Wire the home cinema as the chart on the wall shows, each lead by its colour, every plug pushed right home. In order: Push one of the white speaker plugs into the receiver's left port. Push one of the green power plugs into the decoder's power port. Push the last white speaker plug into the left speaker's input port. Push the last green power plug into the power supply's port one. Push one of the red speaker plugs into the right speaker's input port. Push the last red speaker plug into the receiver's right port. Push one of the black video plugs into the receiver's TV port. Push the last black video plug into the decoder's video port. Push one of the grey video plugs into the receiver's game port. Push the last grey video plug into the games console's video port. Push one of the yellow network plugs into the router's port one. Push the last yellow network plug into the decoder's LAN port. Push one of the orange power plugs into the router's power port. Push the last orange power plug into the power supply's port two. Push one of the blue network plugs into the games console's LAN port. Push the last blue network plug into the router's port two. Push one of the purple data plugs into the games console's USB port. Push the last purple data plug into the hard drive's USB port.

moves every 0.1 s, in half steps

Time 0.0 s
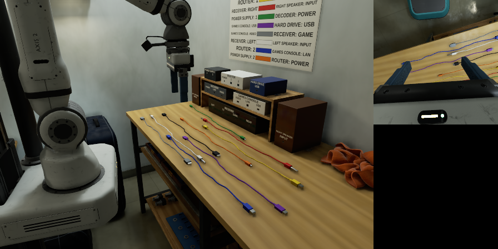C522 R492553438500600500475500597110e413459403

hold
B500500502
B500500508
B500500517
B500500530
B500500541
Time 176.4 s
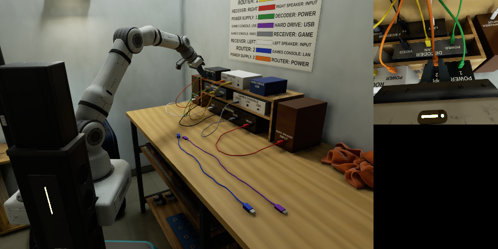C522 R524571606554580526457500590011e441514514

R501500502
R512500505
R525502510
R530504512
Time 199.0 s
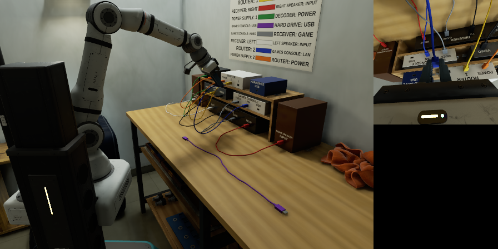C522 R537567539555582518467501594014e431494477

R544508579502476499500
R552522555500486500500
R547526532
R535518516
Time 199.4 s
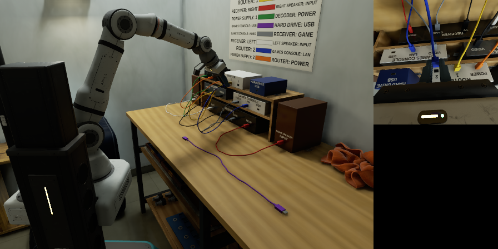C522 R547571551552582525456500590014e441499485

R525510510
R514502506
R508500503
hold
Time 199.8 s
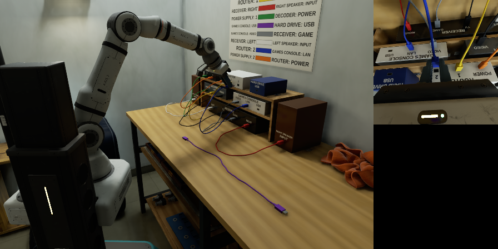C522 R549572553552581525457500590014e444501487

R500500500
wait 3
R513498503501500502500
R524498508
R529498510499498503500
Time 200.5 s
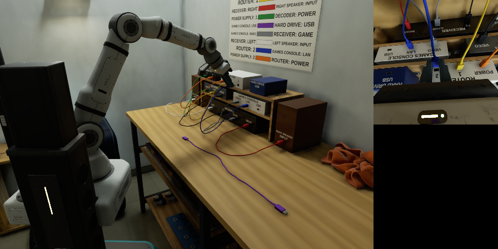C522 R552572553552582525457500590014e446502488

R525500510
R521498510500500500500
R519500511
R512498507
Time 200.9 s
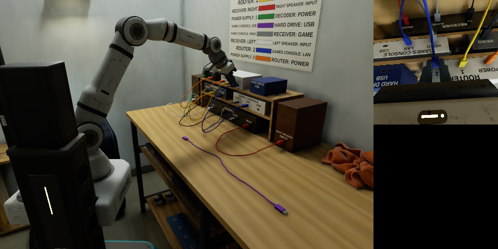C522 R556572555551582525456500590014e450505490

hold
hold
hold
R512500505
R521500510
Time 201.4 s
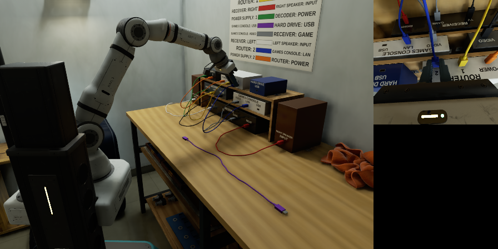C522 R557572556551583525456500590014e451506490

R521502510
R515502508
hold
hold
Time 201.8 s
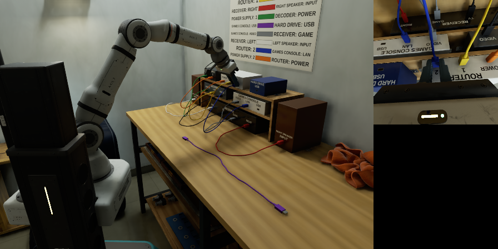C522 R558572556550583525456500590014e452507491

R503500501
R497500499
R495500498
hold
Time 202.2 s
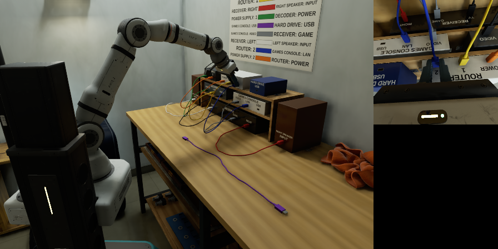C522 R558572556551582525456500590014e451506491

hold
R497500499499500503515
hold
hold
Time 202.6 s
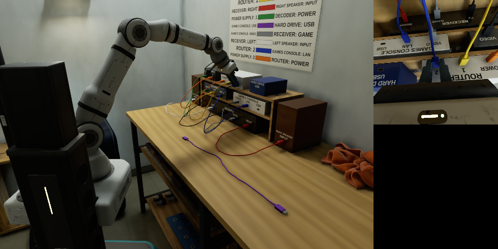C522 R558572556551582525456500590019e452506491

R498500501500500500500
R500498500
hold
hold
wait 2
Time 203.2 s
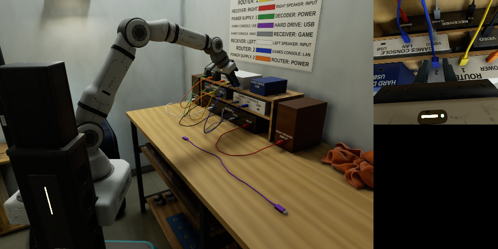C522 R558572556551582525456500590029e452506491

R486480494500498500507
R471458486500496500509
R448440477500484500500
R435442472500470500500
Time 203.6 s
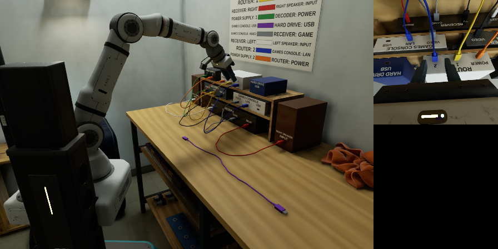C522 R551563553549582529450500586038e446502487

R424456468500462500500
R421472466500460500500
R420496464500458500500
R419512462500458500500
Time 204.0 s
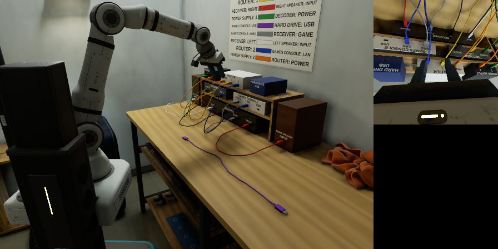C522 R534559546539582542427500568038e433495476

R418526460498458501500
R419534462498458501500
R423544462498458501500
R426550463500458500500
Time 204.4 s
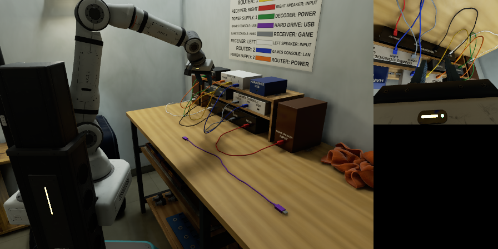C522 R518567538526582551410500545038e424491469

R430556463500458500500
R435562463500458500500
R438566464498458501500
R438568466498458501500
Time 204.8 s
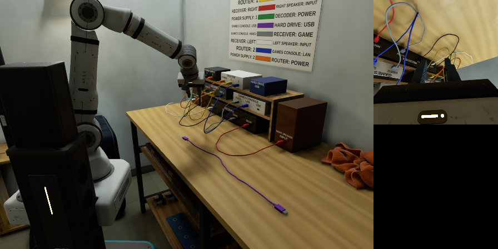C522 R505579531510582557401500517038e421490466

R438568466498458501500
R439570463500458500500
R439568463500458500500
R445568465498458501500
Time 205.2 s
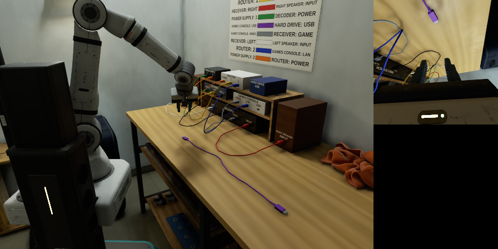C522 R492593524493582557401501487038e424491466

R457568472498458501500
R474566479500460500500
R496556493500464500500
R517546503498470501500
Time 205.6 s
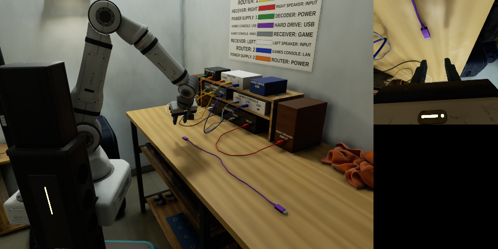C522 R488606521478582553408501461038e434494468

R524532508498478501500
R521522507500486500500
R513512505500492500500
R508508503500496500500
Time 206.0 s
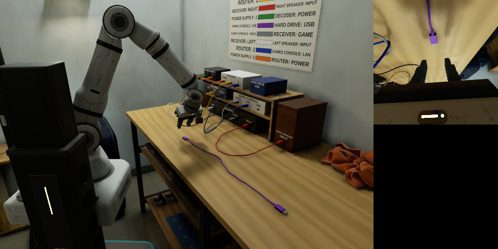C522 R492610522473582550412500453038e443497472

hold
hold
R502498499
hold
R501506497500500500495
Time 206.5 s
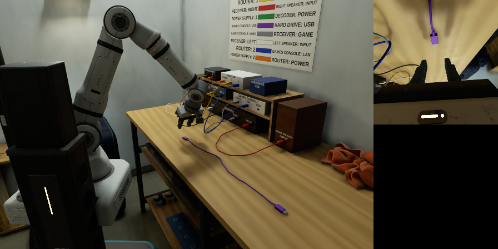C522 R492610522473582551412500452038e444498472

R505534491500496500500
R509562482500494500500
R510564484
R505546491
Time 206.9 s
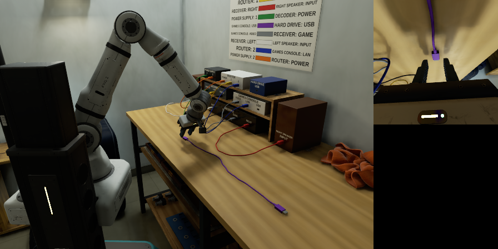C522 R494620519471582550413500450033e452501473

R499526498
R500514500
R500506500
hold
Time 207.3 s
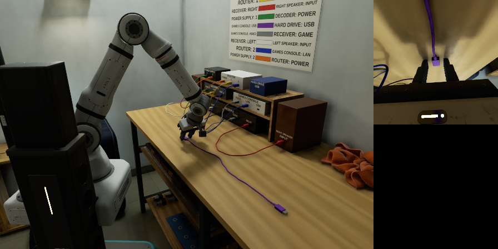C522 R494624519471582550413500450033e454503474

hold
R500498500500500500467
hold
hold
hold
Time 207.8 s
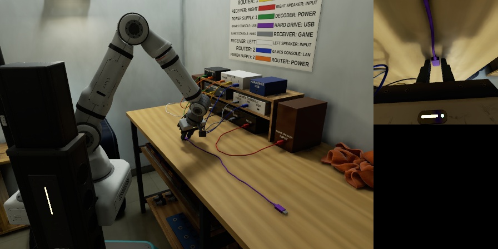C522 R494624519471582550413500450018e454503474

hold
hold
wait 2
R504476498
R506452495500504500500
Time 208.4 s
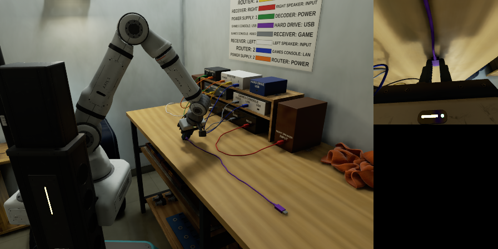C522 R494623519471582550413500450015e453502473

R495444480500516500500
R480454468500530500500
R485462465500538500500
R501466470500540500500
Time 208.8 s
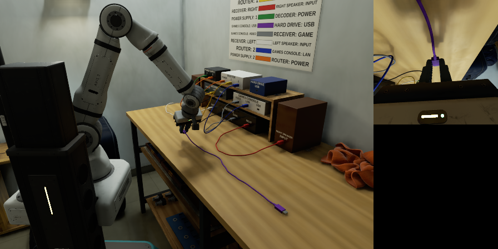C522 R492612514481582554406501466015e441496468

R523468480500540500500
R538468486500540500500
R552466492500540500500
R560466495500540500500
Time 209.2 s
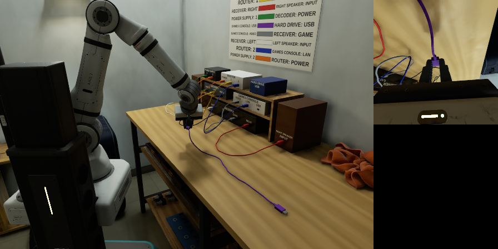C522 R499606510497582557400500494015e434493464

R564464495500540500500
R564466495500540500500
R566466494500540500500
R564466495500540500500
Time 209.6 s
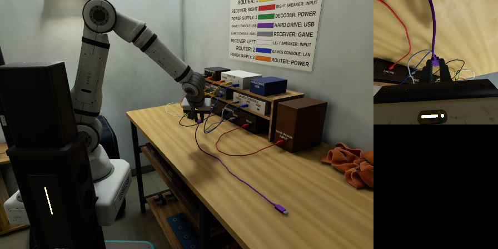C522 R512599509512582556403500522015e432493464

R564464495499542498500
R564466495499542498500
R565468497500540500500
R567472500502540499500
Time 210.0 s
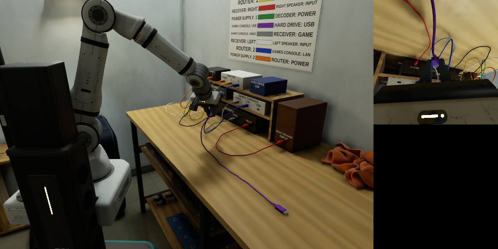C522 R525592508528582550413500549015e432493464

R567476505502540499500
R566480507499540498500
R568482511500540500500
R567484514500540500500
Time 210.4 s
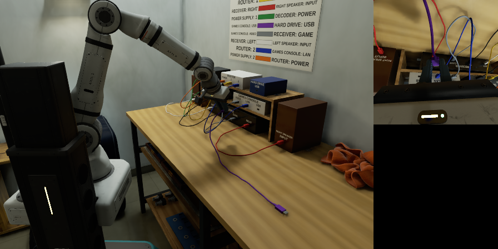C522 R539588510541582540430500572015e436494467

R570488515500542500500
R573494517499540498500
R580508525502532499500
R581520529502524499500
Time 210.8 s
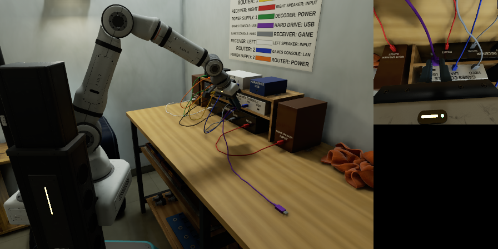C522 R554586513550582528451500587015e444498472

R571530527500514500500
R554528524
R536520518
R523510511
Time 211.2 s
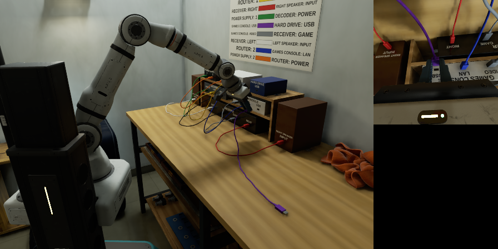C522 R566592518552582524457500590015e456504477

R512502507
R506500504
hold
hold
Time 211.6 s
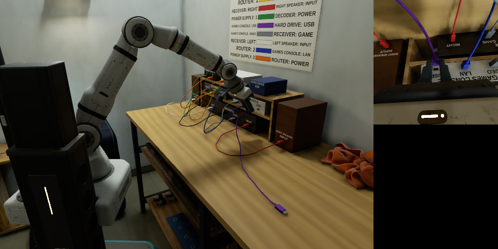C522 R568593519552582525457500590015e457506477

hold
hold
R513498503
R523496506
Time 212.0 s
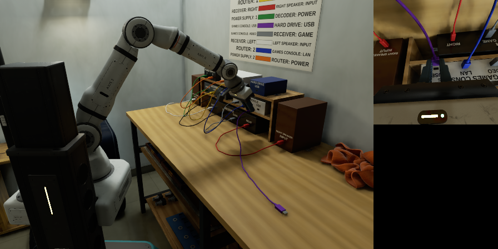C522 R568592519552582525457500590015e458506477

R527498509
R522498509502500499500
R520498508
R518498509
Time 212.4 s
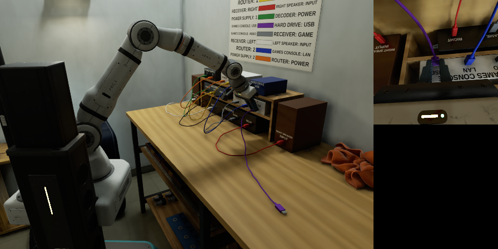C522 R573592521551582525457500590015e461509479

R514498506
hold
R509498505
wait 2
R514500506
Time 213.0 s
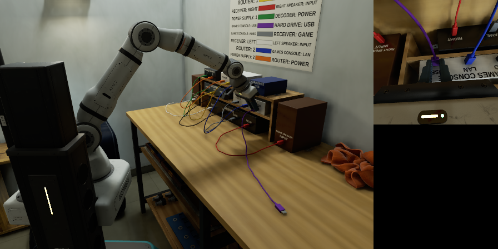C522 R574592521551583525457500590015e462509479

R520502508
R520502508
hold
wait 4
R505500502
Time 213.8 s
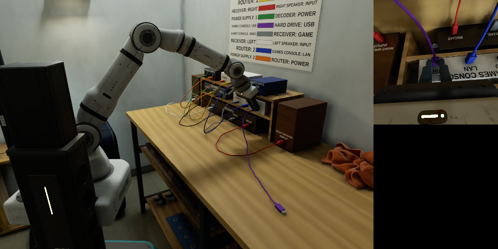C522 R575592522550583525456499590015e463510479

R497500499
R496500497
hold
hold
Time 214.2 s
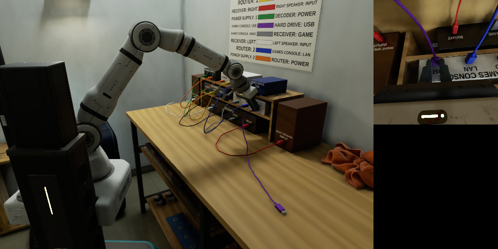C522 R575592522552581525456500590015e462509479

R497500499498500501515
hold
R500500500
hold
